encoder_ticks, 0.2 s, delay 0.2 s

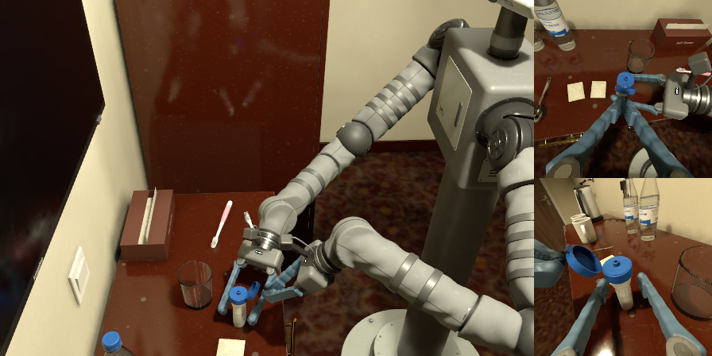R joints 48 -16 -61 45 -119 27 -44, 608 348 41, 36 84 -41, 92 -39 0, 57. L joints 11 66 -16 124 -150 74 6, 534 359 120, 63 -15 -77, -23 -97 0, 0. Camera 539 1072 998, 0 -78 -62, -100 0 0
2591,1863,1355,2562,690,2360,1546,57,2171,2802,1866,3454,345,2892,2119,0

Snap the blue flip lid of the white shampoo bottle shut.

2591,1863,1355,2562,688,2359,1548,24,2170,2802,1866,3454,345,2892,2119,0
